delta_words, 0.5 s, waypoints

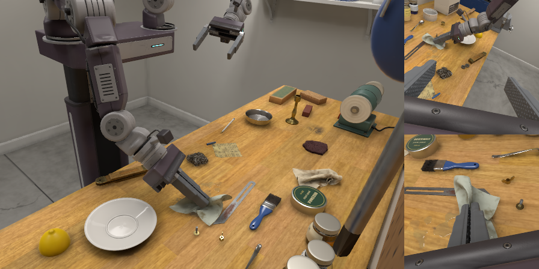R 31 468 514, 76 61 -21, -26 0 -96, 2. L 48 215 950, -39 44 -81, -91 -8 40, 110. Camera 1395, 3 49 87, 100 -6 0

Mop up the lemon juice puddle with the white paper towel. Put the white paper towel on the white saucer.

R down 9 tipaway 0 open 1 L right 0 tipaway 0
